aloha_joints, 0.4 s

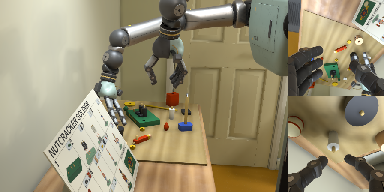R joints 84 7 -98 47 -57 6 -10, 733 -3 96, 24 31 -92, -79 62 0, 28, tips 0 -23 145, 23 102 129, 0 22 147, -23 99 132. L joints 129 44 -120 110 -64 29 -17, 516 180 302, 3 -24 -97, 100 9 1, 45, tips 0 33 145, 23 -30 146, 0 -30 146, -23 -30 146. Torso joints 778. Base. Camera 668 1180 590, -8 -94 -32, -100 8 2
[2.259, 0.761, -2.102, 1.922, -1.114, 0.515, -0.292, 0.36, 0.000, 0.033, 0.145, 0.023, -0.030, 0.146, 0.000, -0.030, 0.146, -0.023, -0.030, 0.146, 1.467, 0.124, -1.702, 0.817, -0.996, 0.099, -0.179, 0.22, 0.000, -0.023, 0.145, 0.023, 0.102, 0.129, 0.000, 0.022, 0.147, -0.023, 0.099, 0.132, 0.778, 0.000, 0.000, 0.000]

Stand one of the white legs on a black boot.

[2.259, 0.762, -2.102, 1.922, -1.114, 0.515, -0.293, 0.36, 0.000, 0.032, 0.144, 0.023, -0.030, 0.146, 0.000, -0.030, 0.146, -0.023, -0.030, 0.146, 1.456, 0.122, -1.687, 0.823, -0.977, 0.063, -0.138, 0.22, 0.000, -0.023, 0.145, 0.023, 0.103, 0.129, 0.000, 0.022, 0.147, -0.023, 0.103, 0.129, 0.778, 0.000, 0.000, 0.000]
